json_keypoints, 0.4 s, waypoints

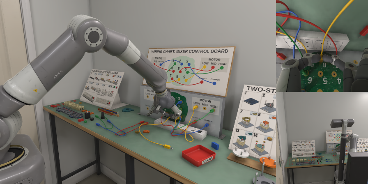R 820 -46 59, 52 9 -85, -16 99 1, 4, tips 0 -16 158, 30 126 156, 0 12 160, -30 126 155. Base. Camera 47 -651 416, 65 73 -22, 75 -66 -1
{"arm": {"points": [757.5, -56.7, 160.6, 821.5, -58.2, 58.4, 817.7, -34.2, 58.6], "thumb": [0.0, -15.9, 158.4], "index": [30.3, 125.5, 156.2], "middle": [0.0, 11.6, 160.2], "ring": [-30.3, 126.3, 155.2]}, "base": [0.0, 0.0, 0.000]}

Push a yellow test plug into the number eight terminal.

{"arm": {"points": [761.9, -56.3, 161.7, 825.6, -55.8, 59.5, 822.4, -36.1, 59.6], "thumb": [0.0, -1.8, 148.7], "index": [30.3, 125.2, 156.4], "middle": [0.0, -9.6, 146.0]}, "base": [0.2, 0.0, 0.001]}
